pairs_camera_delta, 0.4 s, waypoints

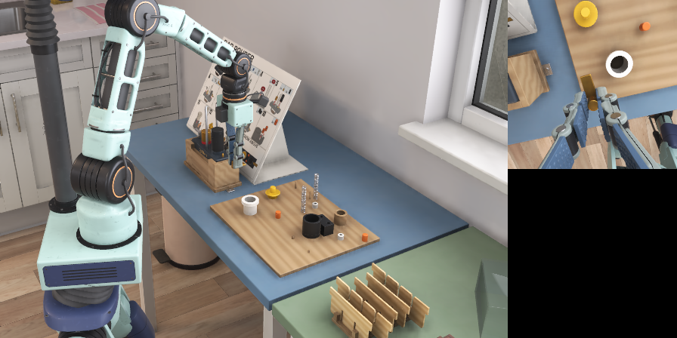R -51 -27 1839, 0 88 48, 53 41 -74, 13. Base. Camera 1001, 1 -88 -48

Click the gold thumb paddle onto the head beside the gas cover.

position x=-11 y=-37 z=+21 rotation rx=+0.1 ry=+22.4 rz=+12.4 grip=-7
